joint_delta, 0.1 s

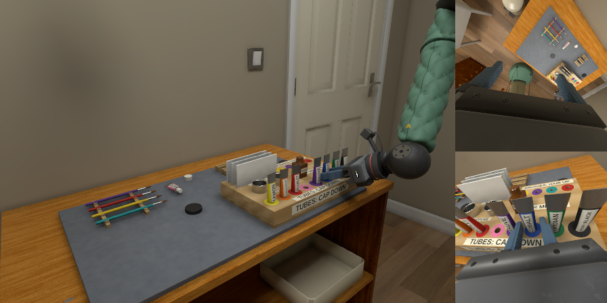R joints 52 82 -124 127 -46 -75 133, 431 -512 76, 89 -24 -40, -27 -96 -1, 34. L joints 106 20 -90 82 -76 97 -117, 841 -36 624, 0 0 -100, 0 -100 0, 110. Torso joints 873. Camera 327 302 403, 44 -84 -31, -89 -45 -3

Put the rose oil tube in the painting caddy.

R491509498515489491497500 L500500500501500500500500
